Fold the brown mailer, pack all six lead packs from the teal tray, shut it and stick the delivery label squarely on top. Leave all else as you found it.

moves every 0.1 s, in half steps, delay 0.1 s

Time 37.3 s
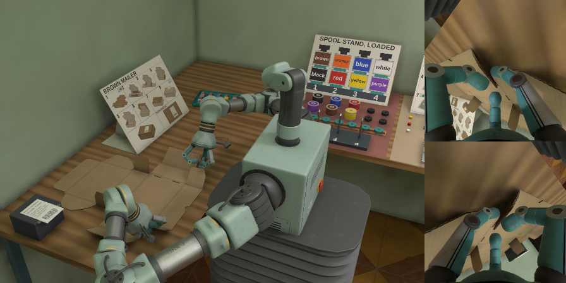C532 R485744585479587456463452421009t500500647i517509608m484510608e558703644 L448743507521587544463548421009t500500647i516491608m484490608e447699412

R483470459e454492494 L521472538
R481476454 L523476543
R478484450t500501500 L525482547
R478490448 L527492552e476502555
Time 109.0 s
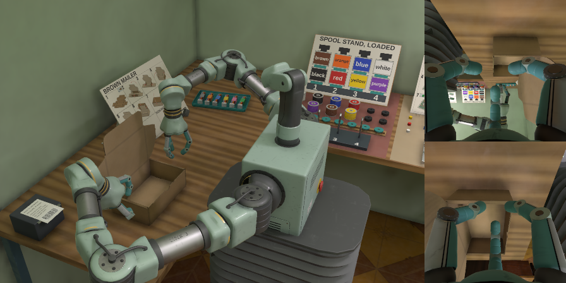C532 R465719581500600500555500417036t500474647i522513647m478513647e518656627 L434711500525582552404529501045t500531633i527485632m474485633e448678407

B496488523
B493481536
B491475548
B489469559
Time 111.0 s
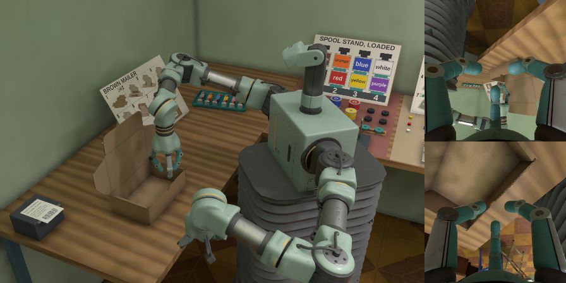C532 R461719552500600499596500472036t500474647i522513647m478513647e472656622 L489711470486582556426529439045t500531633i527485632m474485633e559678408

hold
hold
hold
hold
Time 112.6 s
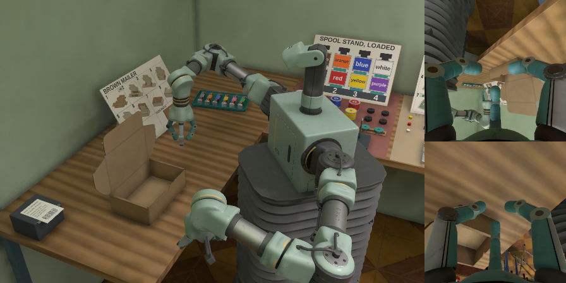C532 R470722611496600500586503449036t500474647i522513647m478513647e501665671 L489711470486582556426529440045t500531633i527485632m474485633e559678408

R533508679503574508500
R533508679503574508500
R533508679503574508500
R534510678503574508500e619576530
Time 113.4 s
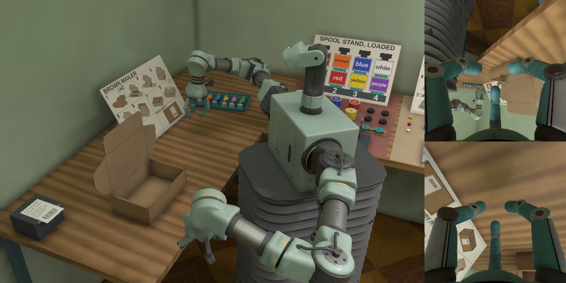C532 R480726669490599505521507402036t500474647i522513647m478513647e546690691 L489711470486582556426529440045t500531633i527485632m474485633e559678408

R529508679504574509500e563486504
R522506678503574508500
R516508677503574508500
R506510679503574508500
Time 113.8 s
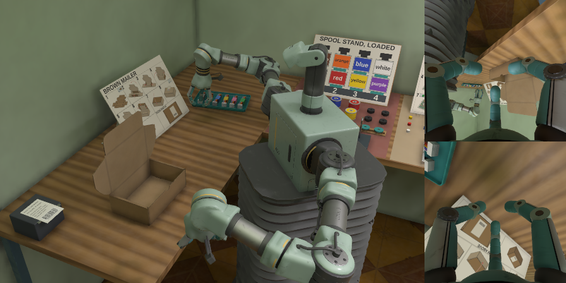C532 R484728699489599510479508403036t500474647i522513647m478513647e558689692 L489711470486582556426529440045t500531633i527485632m474485633e559678408

R497512679505572507500
R489514672505568507500
R483514663505564507500
R483512642503550506500
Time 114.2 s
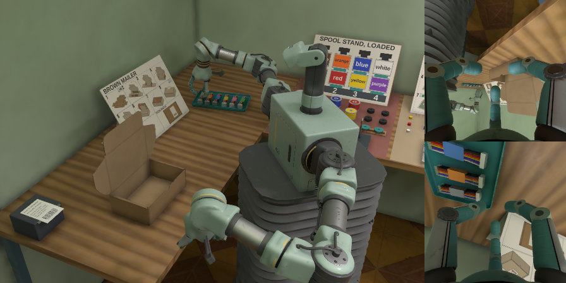C532 R484731728491598515442507419036t500474647i522513647m478513647e555687692 L489711470486582556426529440045t500531633i527485632m474485633e559678408

R484508622
R488504593
R491500556
R494496524
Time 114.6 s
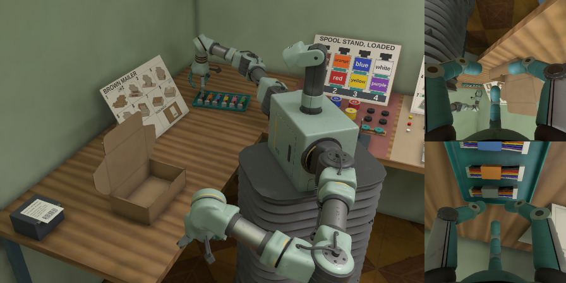C532 R482734748492598517429506430036t500474647i522513647m478513647e540683690 L488711470486582556426529440045t500531633i527485632m474485633e559678408

R497494505
hold
hold
hold
hold
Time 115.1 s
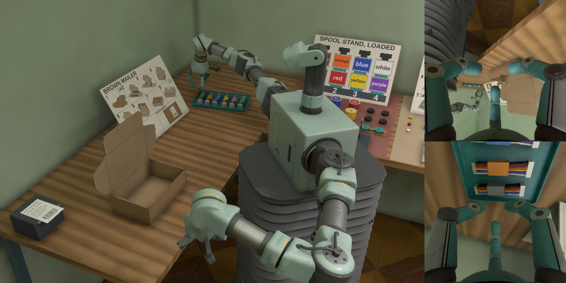C532 R482734750491598518429507430036t500474647i522513647m478513647e536682690 L489711470486582556426529440045t500531633i527485632m474485633e559678408

hold
R500494496
hold
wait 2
R519512494500496500500
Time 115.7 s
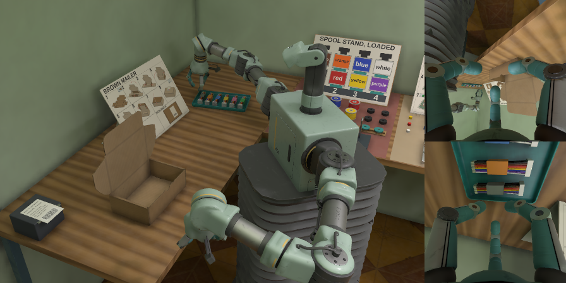C532 R481733750491598518429507430036t500474647i522513647m478513647e536682690 L489711470486582556426529440045t500531633i527485632m474485633e559678408

R533530492500494500500
R539552491501492498500
R531562493
R517564493500496500500
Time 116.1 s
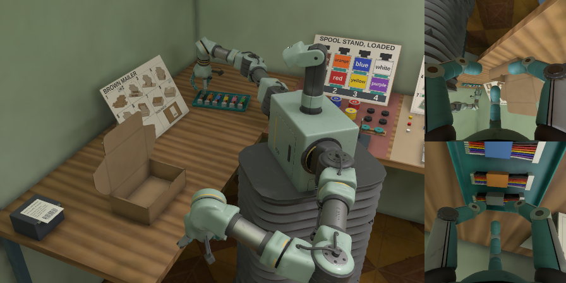C532 R486739749492598518431508428036t500474647i522513647m478513647e542684691 L489711470486582556426529440045t500531633i527485632m474485633e559678408

R509558496
R504538497
hold
hold
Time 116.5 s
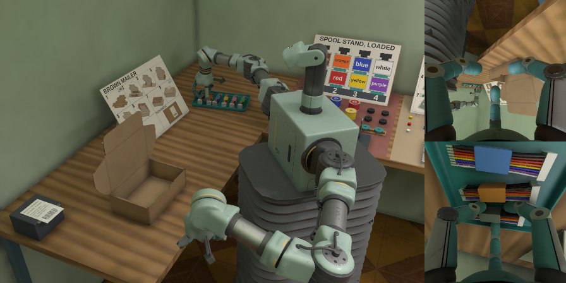C532 R487748748491598518432507427035t500474647i521512646m478513647e545687691 L488711470486582556426529440045t500531633i527485632m474485633e559678408

Rt500504500i498499501m503498500
R502500501t500505500i498498501m504497500
Rt500505500m504497500
Rt500501500i498498501m501500500
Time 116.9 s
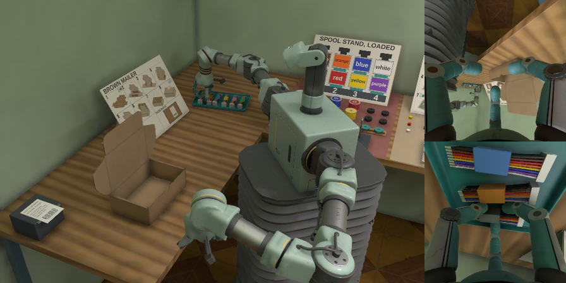C532 R487748748491598518432507427029t500478647i518511646m480512647e544687691 L489711470486582556426529440045t500531633i527485632m474485633e559678408

Rt500499500i497499501
Ri497499501
Ri496498501
Ri496498500m501500499
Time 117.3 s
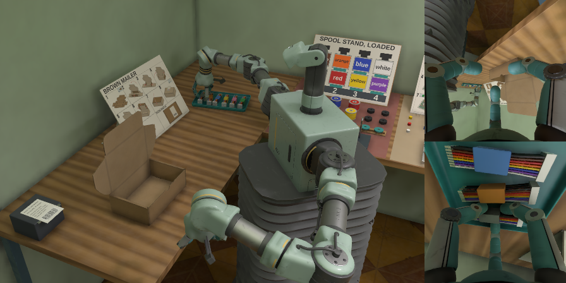C532 R487748748491598518432507427028t500477647i516509646m479512647e544687691 L489711470486582556426529440045t500531633i527485632m474485633e559678408

Ri496498500
Ri495498500
R502498501502500501500t500504498i496499498m506497498
Rt500509496i491496495m512493495
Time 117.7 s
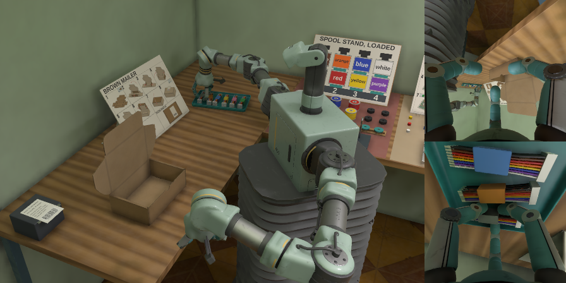C532 R487748748491598518432507427025t500477647i512506646m478512647e544687691 L489711470486582556426529440045t500531633i527485632m474485633e559678408

Rt500513495i486493491m518490492
Rm518491491
Ri486496492m519491491
Ri486498493m519490491
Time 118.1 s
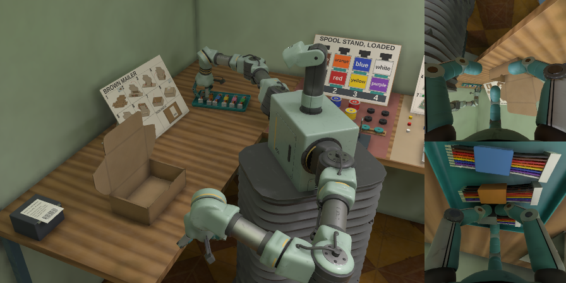C532 R487749748491598518432508427017t500485644i511502644m480511646e545687691 L488711470486582556426529440045t500531633i527485632m474485633e559678408

hold
Ri486499493m518490491
Ri486500493
hold
Ri485501493m517490491
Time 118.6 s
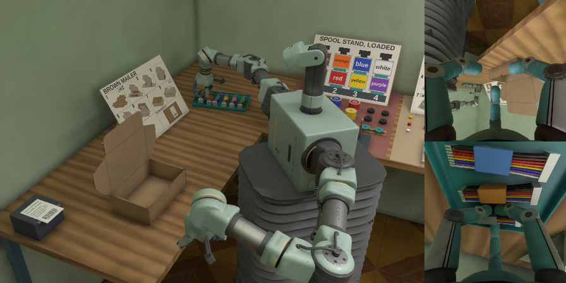C532 R487749748491598518432507427017t500485644i511502644m480511646e545687691 L489711470486582556426529440045t500531633i527485632m474485633e559678408

R503478499
R503448499
R502416492
R501398480m518491491
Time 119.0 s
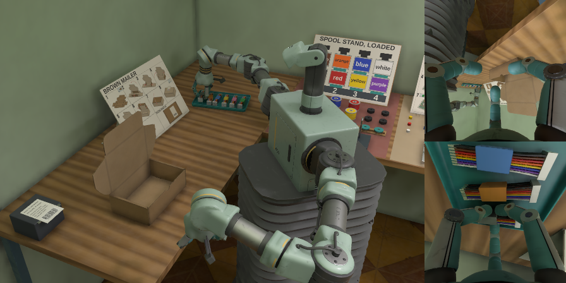C532 R487746749491598518432507427017t500485644i510503644m479511646e545686691 L488711470486582556426529440045t500531633i527485632m474485633e559678408

R496404455500498500500i485501494
R493428422500496500500i485502494e534496504
R489456386500486500500t500505498m519490491e547508504
R487478356500474500500
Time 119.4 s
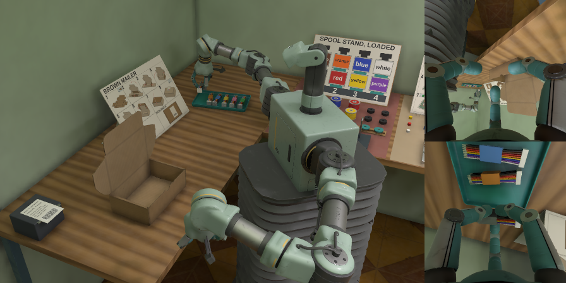C532 R486731743491598518433507426016t500486644i510503644m479511646e549683692 L489711470486582556426529440045t500531633i527485632m474485633e559678408

R484488336500462500500
R483492324498454499500
R482494322498450499500e516510499
R481494319498450499500t500504498
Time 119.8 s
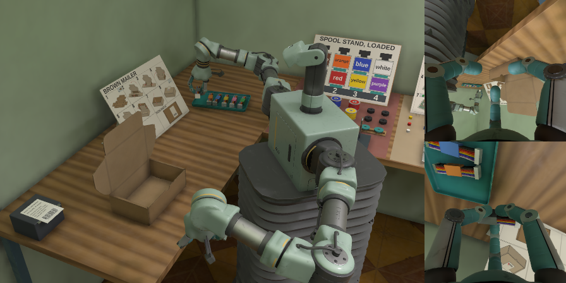C532 R483728718487598517447508416017t500486644i510503644m479511646e558685692 L489711470486582556426529440045t500531633i527485632m474485633e559678408

R480494321498450499500i485502494
R480494321498450499500
R480494321498450499500i485502493e449498498
R480494321498450499500m520491490
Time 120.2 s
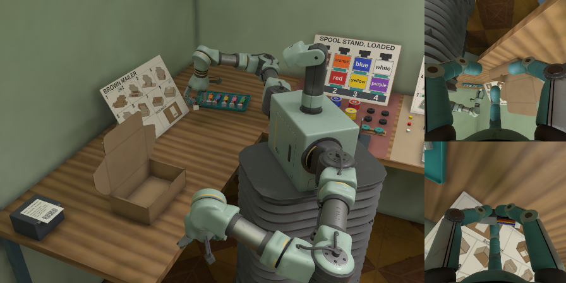C532 R479728689484598514472509404017t500486644i509504645m478511647e557685692 L489711470486582556426529440045t500531633i527485632m474485633e559678408

R480494321496450498500i485502493
R479494323496450498500
R479494323497450501500t500503498
R480494321497450501500
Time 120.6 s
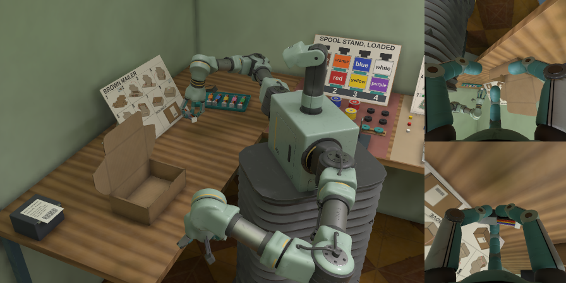C532 R476727660481598508500509400017t500486644i509504644m478511647e545684691 L489711470486582556426529440045t500531633i527485632m474485633e559678408

R480494321497450501500
R480492321498450499500
R478492322498450499500m521491490e346460432
R477492323498452499500e343458412
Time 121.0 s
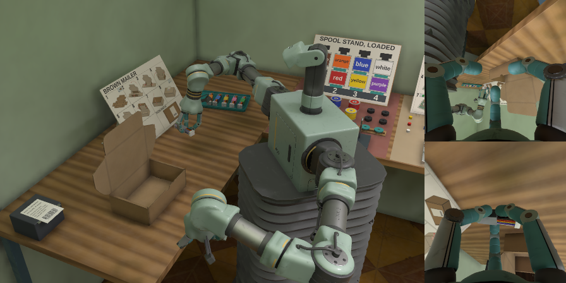C532 R472726630479598503528508404017t500485644i509504644m478511647e524678686 L489711470486582556426529440045t500531633i527485632m474485633e559678408

R469494326498458499500
R452494331498470499500
R434496337
R415496346t499503499m521492490
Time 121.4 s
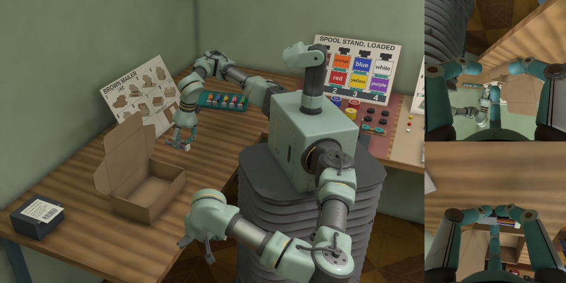C532 R467726601480598498551508414017t500485644i509504644m478511647e498672670 L489711470486582556426529440045t500531633i527485632m474485633e559678408

R414506365
R424520391
R445550424t499503499
R468584454
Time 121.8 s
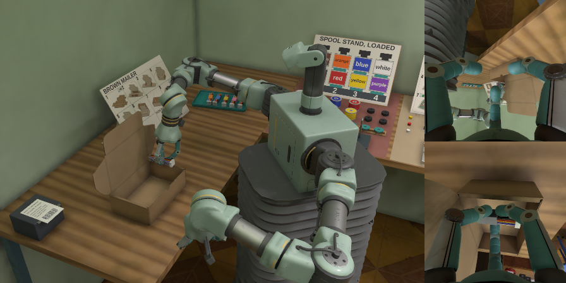C532 R453727577481598497553508415017t500485644i509504644m479511647e480671648 L488711470486582556426529440045t500531633i527485632m474485633e559678408

R484608478e482562477
R495610493t499502499e490560488
R499584502t500501499i493500497m511496495e497546496
R503548504t500501500i499500500m501500500
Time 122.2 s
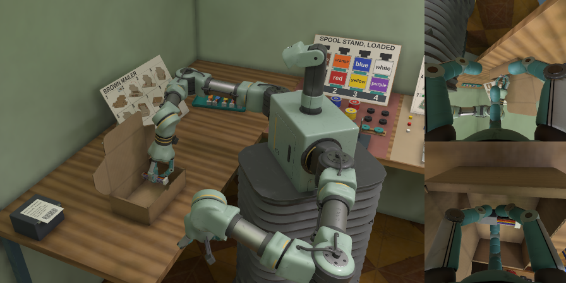C532 R448742571481598497553507415017t500485644i510504644m479511647e476679642 L489711470486582556426529440045t500531633i527485632m474485633e559678408

Rt500499500i501501500m499501500
R502500501t500497500i502502500m498501500
Rt500496500i503503500m498501500
Rt500492501i511507501m495503500
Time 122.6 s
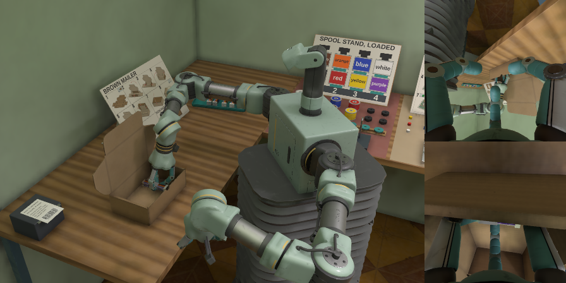C532 R448748571480598496553507415021t500484644i511504645m476513647e476682642 L489711470486582556426529440045t500531633i527485632m474485633e559678408

Rt500492501i511508501
Rt500493501i509507501m499501499
Rt500496501i505504501m503499499
hold
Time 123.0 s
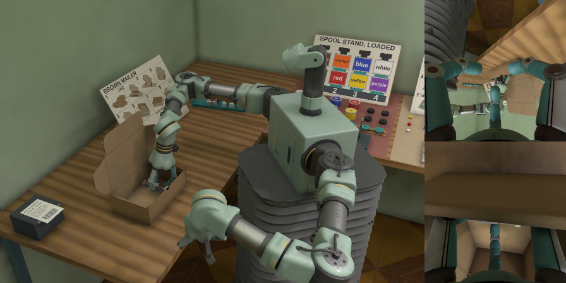C532 R448748571480598496553507415038t500475645i521511645m472515647e476683642 L489711470486582556426529440045t500531633i527485632m474485633e559678408

Rt500498501i503503501
Ri504503501
hold
Ri504503502
hold
Ri504503502
R502492501
R502460501
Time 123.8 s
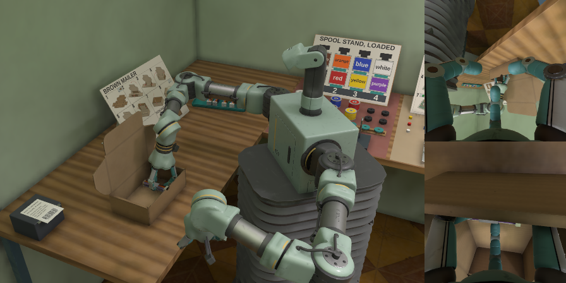C532 R448748571480598496553507415040t500472646i523513646m475514646e476682642 L489711470486582556426529440045t500531633i527485632m474485633e559678408

R504420502i504503502
R507390508i501500500
R517386520i498499499
R535410545i498498499
